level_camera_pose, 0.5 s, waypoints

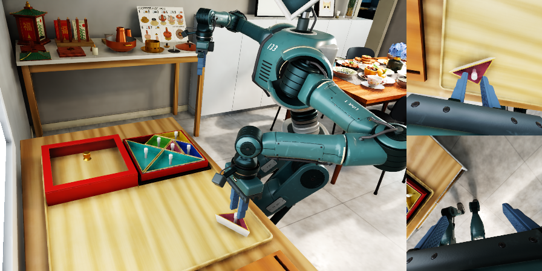R 24 382 1280, 0 100 0, 11 0 99, 110. L 137 554 605, 1 100 0, -43 1 90, 26. Base. Camera 617, 4 49 87, 100 -8 0
R506595570500600500511500599110 L534638401501600500457501590026 B500500500

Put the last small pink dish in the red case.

L534642401500600500457500590000
